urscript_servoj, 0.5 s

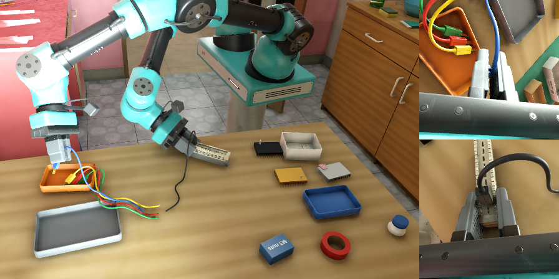R joints -44 87 47 52 69 67, 455 449 28, -62 62 -48, 71 70 0, 20. L joints 10 60 50 114 -69 150, 786 450 87, 5 65 -76, 69 53 50, 7. Camera 762 1157 639, -36 -71 -60, -91 41 6
servoj([-0.7665, 1.5263, 0.8201, 0.9011, 1.2071, 1.1739]) # right
rq_move(202) # right
servoj([0.1825, 1.0548, 0.8801, 1.9956, -1.1965, 2.6249]) # left
rq_move(237) # left

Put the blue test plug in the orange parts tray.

servoj([-0.7659, 1.5303, 0.8191, 0.9002, 1.2059, 1.1719]) # right
rq_move(255) # right
servoj([0.1956, 1.1203, 0.8503, 1.9807, -1.1672, 2.6754]) # left
rq_move(255) # left
